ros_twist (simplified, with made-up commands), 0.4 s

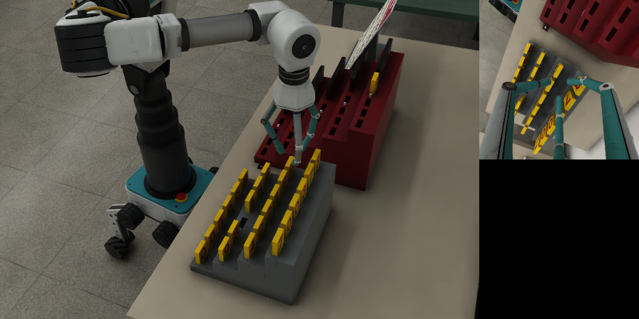R 608 -198 983, 1 0 -100, 99 15 1, 40, tips 0 -26 200, 23 14 199, -23 14 199. Base. Camera 984 -941 1772, -41 59 -70, 85 53 -5

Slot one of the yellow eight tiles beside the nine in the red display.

twist: {linear: {x: -0.005, y: -0.027, z: -0.110}, angular: {x: 0.00, y: 0.00, z: 0.00}}
gripper: {position: 0.040}
thumb: {thumb_x: 0.000, thumb_y: 0.000, thumb_z: 0.000}
index: {index_x: 0.000, index_y: 0.000, index_z: 0.000}
middle: {middle_x: 0.000, middle_y: 0.000, middle_z: 0.000}
cmd_vel: {linear: {x: 0.000, y: 0.000}, angular: {z: 0.000}}
